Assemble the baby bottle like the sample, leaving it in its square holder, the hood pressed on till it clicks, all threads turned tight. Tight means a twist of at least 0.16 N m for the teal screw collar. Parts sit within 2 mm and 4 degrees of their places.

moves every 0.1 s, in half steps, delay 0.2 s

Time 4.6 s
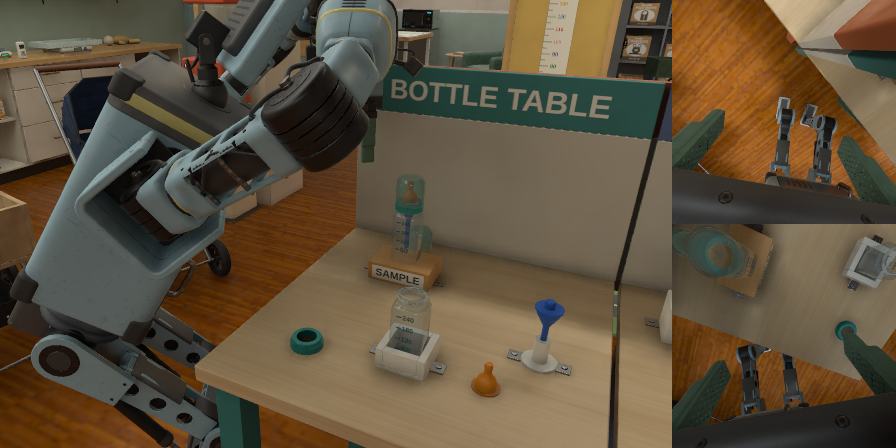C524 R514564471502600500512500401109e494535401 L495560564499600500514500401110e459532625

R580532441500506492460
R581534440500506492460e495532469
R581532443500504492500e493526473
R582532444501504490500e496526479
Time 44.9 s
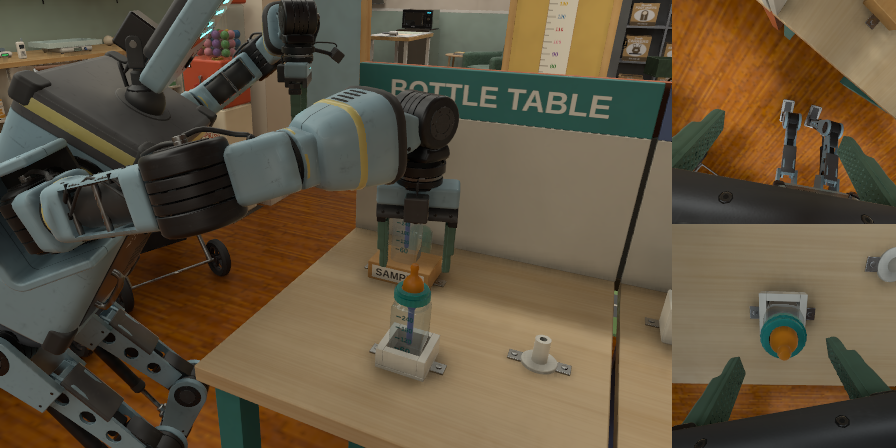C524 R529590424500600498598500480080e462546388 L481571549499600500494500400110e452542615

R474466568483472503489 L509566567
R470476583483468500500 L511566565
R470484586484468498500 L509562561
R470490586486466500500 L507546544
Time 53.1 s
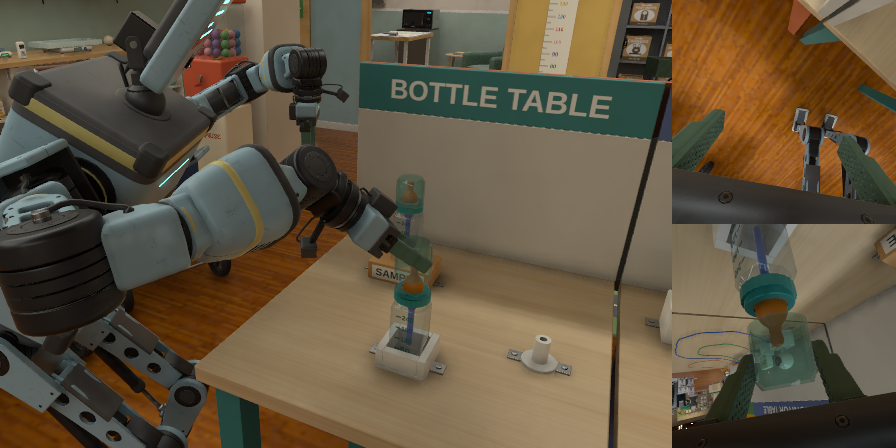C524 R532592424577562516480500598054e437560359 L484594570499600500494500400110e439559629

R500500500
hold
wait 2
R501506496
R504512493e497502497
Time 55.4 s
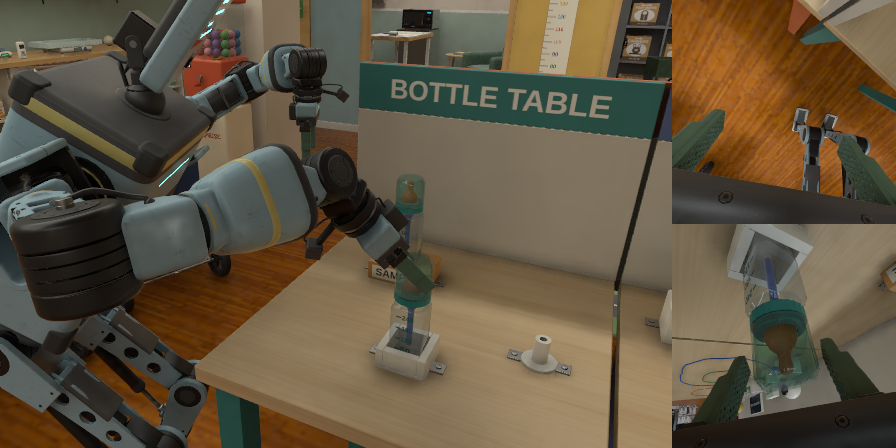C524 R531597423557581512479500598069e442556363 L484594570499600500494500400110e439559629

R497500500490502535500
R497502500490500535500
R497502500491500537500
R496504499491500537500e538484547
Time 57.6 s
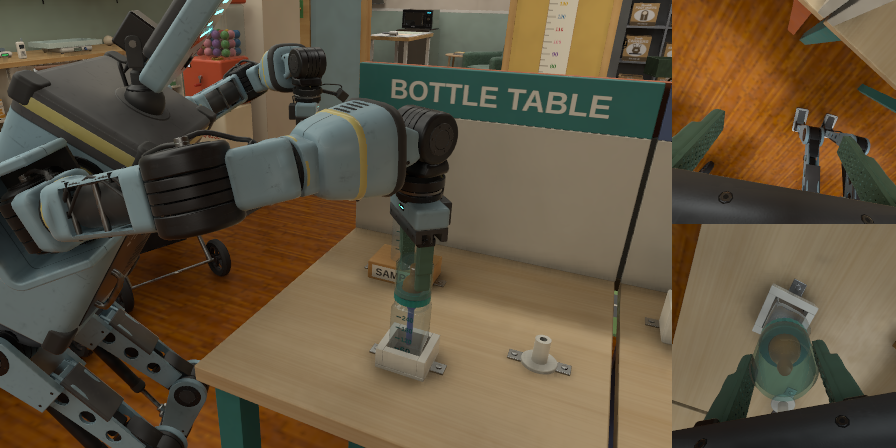C524 R529599423500600500480500598055e462550386 L484594570499600500494500400110e439559629

R501538499
R500540497
R500538497
R500528497
R500514497
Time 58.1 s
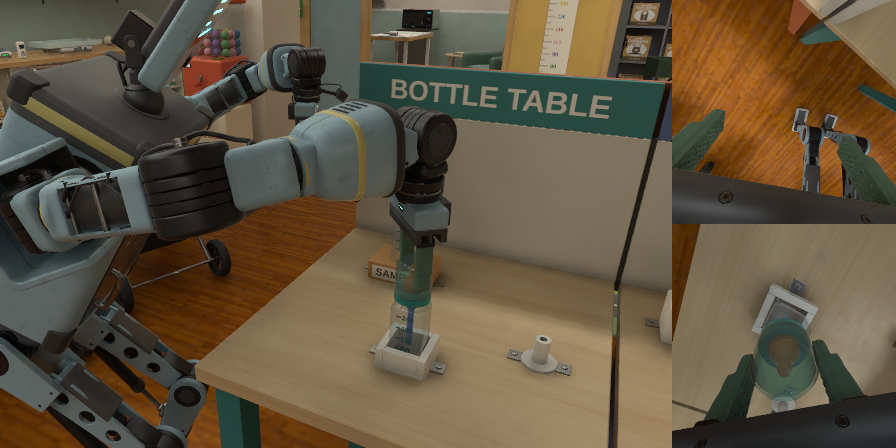C524 R529599423501600500480500598055e462550386 L484594571499600500494500400110e439559629

R501502499
R501492499
R499488499
hold
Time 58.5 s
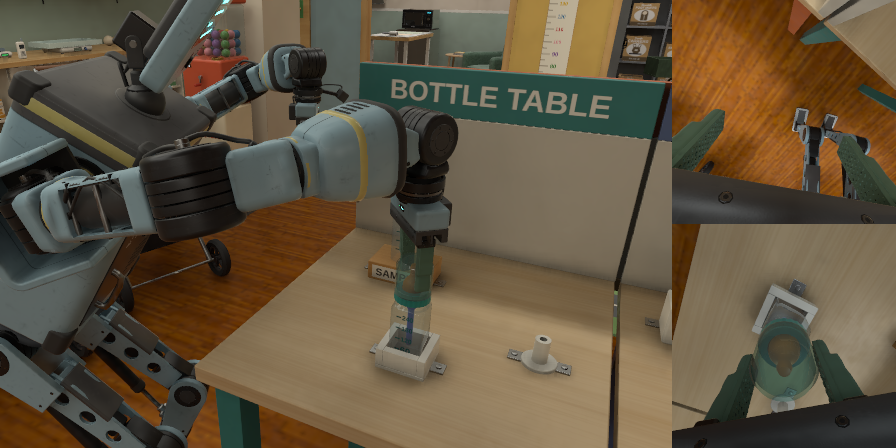C524 R529599423500600500480500598055e462550386 L484594570499600500494500400110e439559629

hold
hold
R500506500
R500512500
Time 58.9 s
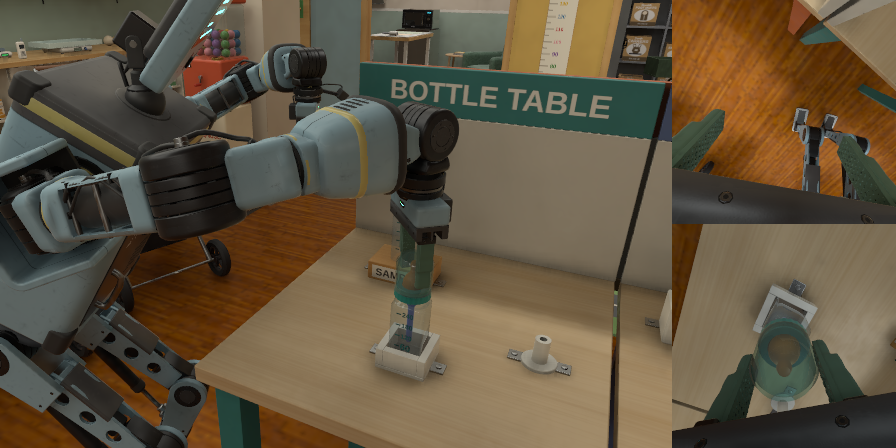C524 R529598423500600500480500598055e462549386 L484594570499600500494500400110e439559629

hold
hold
hold
R500502500500500500516
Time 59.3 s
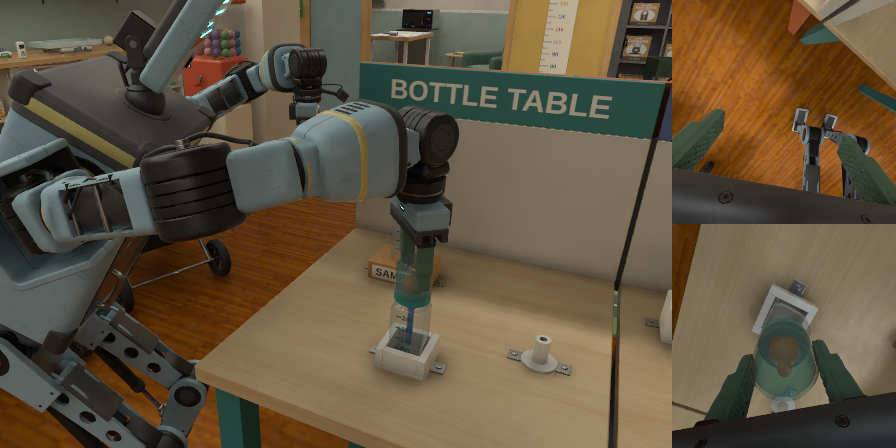C524 R529599423500600500480500598055e462550386 L484594570499600500494500400110e439559629

hold
hold
hold
R500490500500500500512
R500472500e497484506
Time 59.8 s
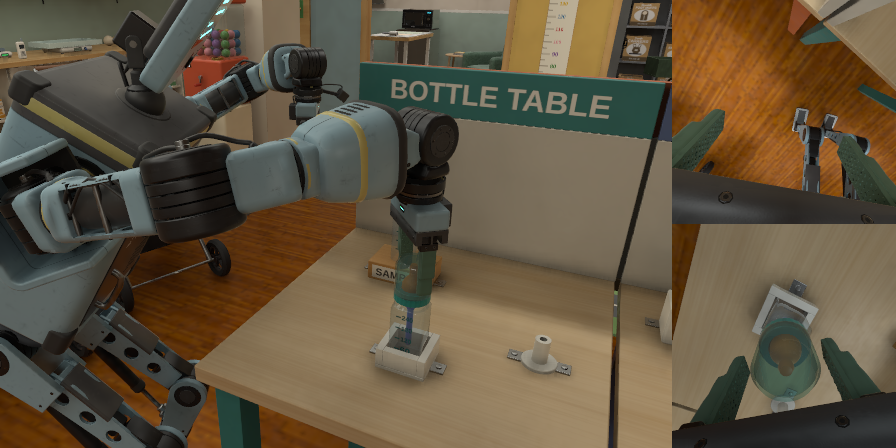C524 R529599423500600500480500598071e462550386 L484594570499600500494500400110e439559629

R494446500e496470510
R487420501e489464508
R463418503e476462493
R429440502
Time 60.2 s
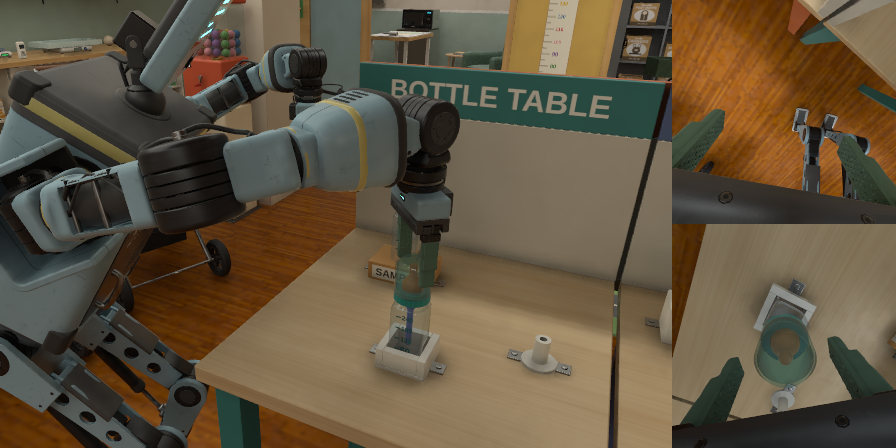C524 R528588423500600500480500598083e461545387 L484594570499600500494500400110e439559629

R419466501
R436480501
R463490503
R486498503
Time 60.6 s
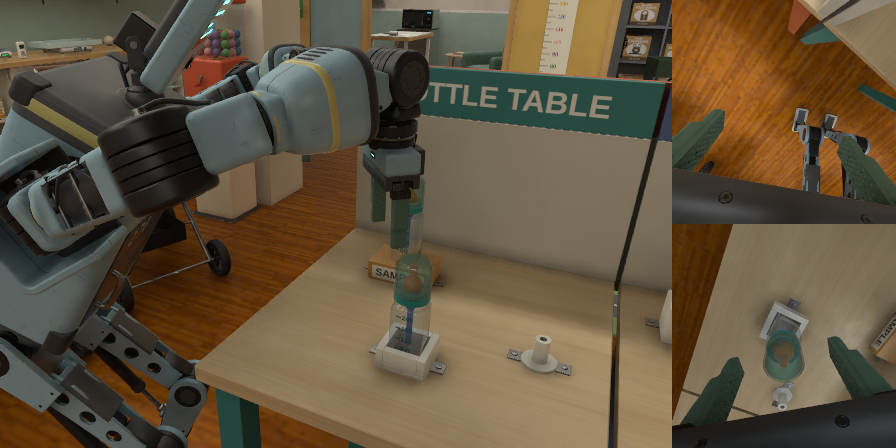C524 R515579423501600500480500598083e452540380 L484594570499600500494500400110e439559629

hold
hold
R500500500
hold
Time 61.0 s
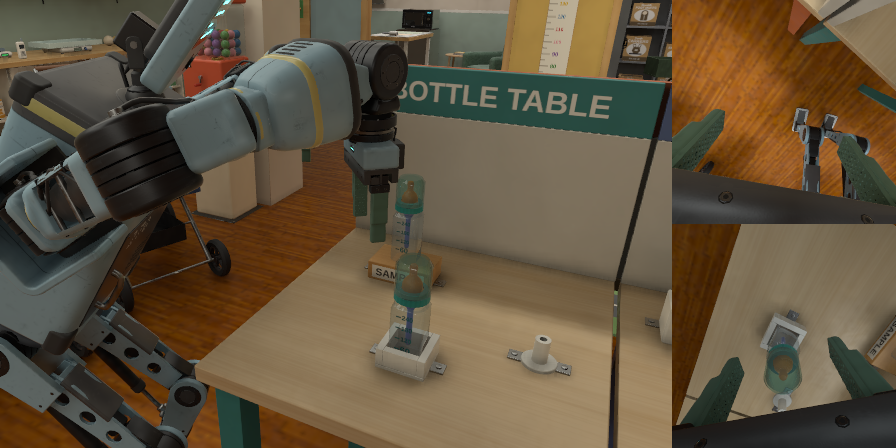C524 R512578424500600500480500598083e451540379 L484594570499600500494500400110e439559629

hold
hold
hold
hold
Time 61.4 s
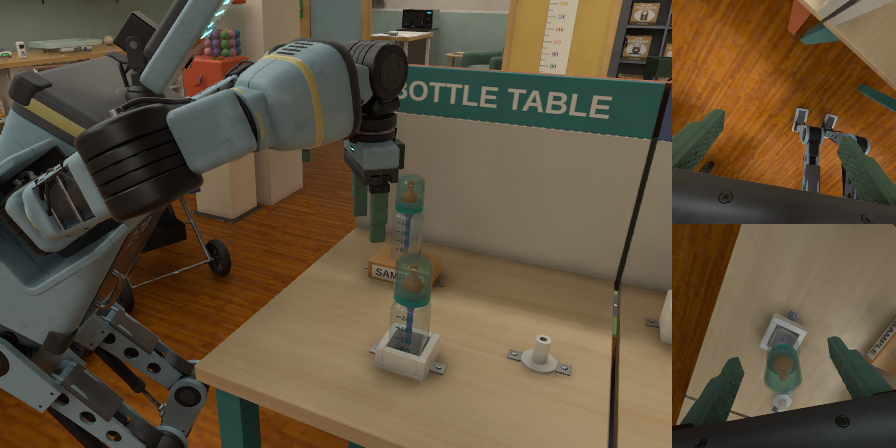C524 R512578424500600500480500598083e451540379 L484594570499600500494500400110e439559629

hold
hold
hold
hold
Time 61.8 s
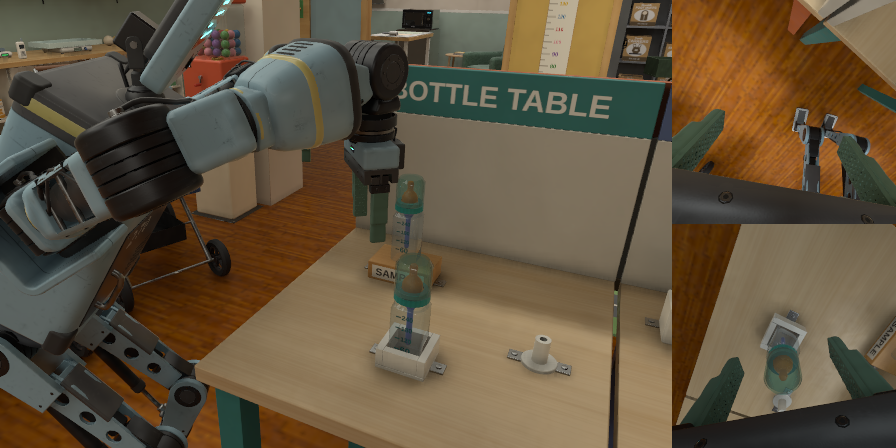C524 R512578424500600500480500598083e451540379 L484594570499600500494500400110e439559629

done
